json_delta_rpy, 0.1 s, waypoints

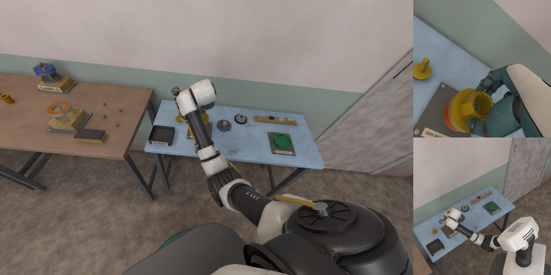R 597 -325 130, -1 0 -100, 80 -61 -1, 40, tips 16 20 124, 24 76 126, 6 75 125, -10 40 65, -21 39 59. Base. Head -30 45. Camera 137 -43 656, 49 -35 -80, -49 -87 8

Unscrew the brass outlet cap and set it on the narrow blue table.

{"arm": {"position": {"x": 0.2, "y": -0.7, "z": -0.1}, "rotation": {"roll": 0.4, "pitch": -0.3, "yaw": 33.4}, "grip": 0.25, "thumb": {"thumb_x": -0.6, "thumb_y": 21.5, "thumb_z": -5.0}, "index": {"index_x": -1.2, "index_y": -14.7, "index_z": -3.2}, "middle": {"middle_x": 0.0, "middle_y": -11.1, "middle_z": -3.3}, "ring": {"ring_x": 0.0, "ring_y": 0.2, "ring_z": -4.2}, "little": {"little_x": 1.4, "little_y": 0.0, "little_z": -4.0}}, "base": {"forward": 0.0, "left": -0.1, "turn_left": 0.0}, "head": {"pan": 0.2, "tilt": 0.0}}
